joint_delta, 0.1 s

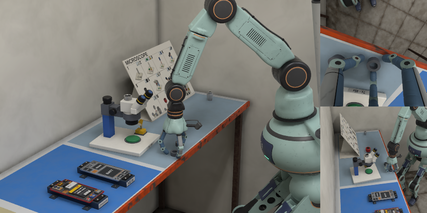R joints 0 32 117 0 21 -44, 404 3 775, 0 0 -100, 71 71 0, 48, tips 0 -32 146, 27 16 146, -28 15 146. Torso joints 236. Base. Camera 616 1813 1683, -8 -93 -37, -100 9 -1

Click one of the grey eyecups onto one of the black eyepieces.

R500502501498498502495t500504500i497498500m504498500 B500500500
